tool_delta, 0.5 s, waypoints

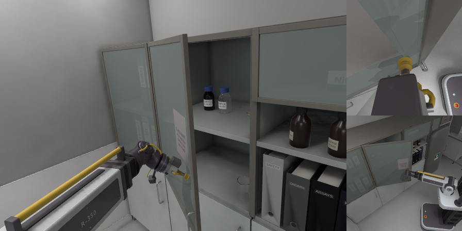R 11 466 713, 80 59 -1, 2 -4 -100, 40. Camera 1504, -3 30 95, 100 9 0

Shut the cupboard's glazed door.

R574453595509499509500
